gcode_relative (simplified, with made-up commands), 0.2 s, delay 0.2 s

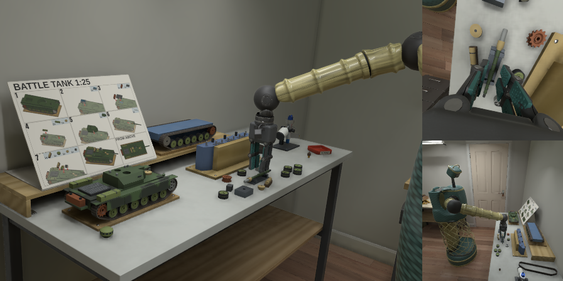R 724 -491 57, 0 1 -100, 100 -6 0, 27. Camera 119 772 512, 52 -81 -26, -83 -55 7

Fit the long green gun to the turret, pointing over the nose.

G91 G1 X-1.1 Y-0.7 Z-0.2
